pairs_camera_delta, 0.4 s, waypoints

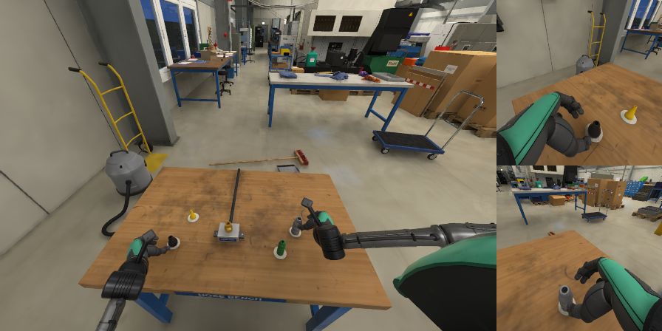R 216 213 639, -33 38 86, 82 -33 46, 45, tips 15 16 125, 24 76 126, 6 77 125, -10 41 67, -21 39 60. L -307 275 597, 27 27 92, 89 28 -35, 43, tips 15 -18 124, 24 -76 125, 7 -76 125, -10 -40 66, -22 -39 60. Camera 1415, 1 -79 -61

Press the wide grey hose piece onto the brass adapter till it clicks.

R: position x=-2 y=+13 z=+3 rotation rx=+1.2 ry=-1.5 rz=-0.2 grip=-1 thumb thumb_x=+0 thumb_y=+0 thumb_z=+0 index index_x=+0 index_y=+0 index_z=+0 middle middle_x=+0 middle_y=+0 middle_z=+0 ring ring_x=+0 ring_y=+0 ring_z=-1 little little_x=+0 little_y=+0 little_z=+0 | L: position x=+0 y=+0 z=+0 grip=+1 thumb thumb_x=+0 thumb_y=+0 thumb_z=+0 index index_x=+0 index_y=+0 index_z=+0 middle middle_x=+0 middle_y=+0 middle_z=+0 ring ring_x=+0 ring_y=+0 ring_z=+0 little little_x=+0 little_y=+0 little_z=+0
